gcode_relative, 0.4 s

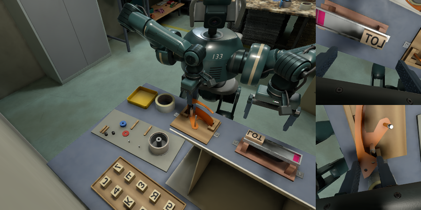R 303 25 956, 0 0 -100, 99 -14 0, 31. L 352 301 1009, 0 0 -100, 0 -100 0, 110. Base. Camera 869 229 1513, -59 -40 -70, -49 87 -7

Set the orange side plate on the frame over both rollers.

T1 G91 G1 X3.6 Y5.5 Z-21.1 A0.0 B0.0 C0.5 S23.5
